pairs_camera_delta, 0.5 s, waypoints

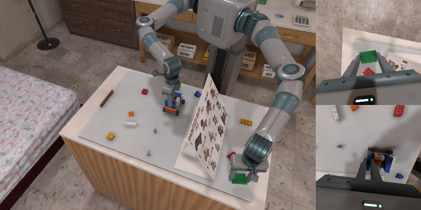R 70 -11 1225, 2 66 75, 41 -69 60, 14. L 349 314 958, 2 66 75, -100 -5 7, 63. Base. Camera 1876, -2 -66 -75

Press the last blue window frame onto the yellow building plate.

R: position x=+1 y=+3 z=+3 rotation rx=+0.2 ry=+0.5 rz=+0.1 grip=-14 | L: position x=+0 y=+0 z=+0 rotation rx=+0.1 ry=-0.2 rz=+0.1 grip=-10 | base forward=+0 left=+0 turn_left=+0.0
